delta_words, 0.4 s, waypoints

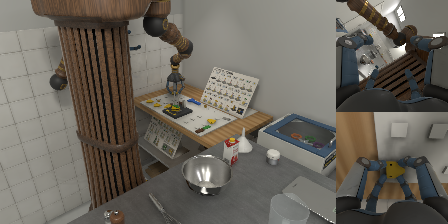R 47 824 2082, 0 100 0, -100 0 9, 48, tips 0 -32 179, 37 0 179, -1 36 179, -34 -1 178. L -259 327 1670, 66 -30 -69, 3 -90 43, 138, tips 0 79 179, 78 0 179, 0 -79 179, -78 0 179. Base. Camera 1714, -1 44 90, 100 2 0

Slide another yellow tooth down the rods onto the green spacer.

R up 8 near 1 close 15t500506498i490500496m501490496r505502498 L right 1 near 1 tipaway 0 open 1t500500500i500500500m500500500r500500500 B500501500
